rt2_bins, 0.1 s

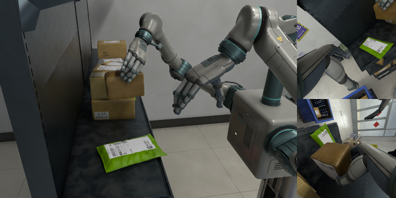R 561 -125 237, 66 0 -75, -10 99 -9, 76, tips 16 2 123, 21 95 121, 4 91 123, -12 91 119, -28 103 97. L 397 201 262, 0 0 -100, -100 0 0, 93, tips 15 10 122, 21 -103 119, 4 -105 123, -13 -106 119, -28 -102 98. Camera 593 724 534, -12 -90 -43, -99 13 0

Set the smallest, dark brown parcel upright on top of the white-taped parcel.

0 131 117 142 128 128 124 87 127 127 128 128 128 128 128 128 128 128 128 128 128 127 129 128 128 128 128 128 128 0 128 128 128 128 128 128 128 128 128 128 128 128 128 128 128
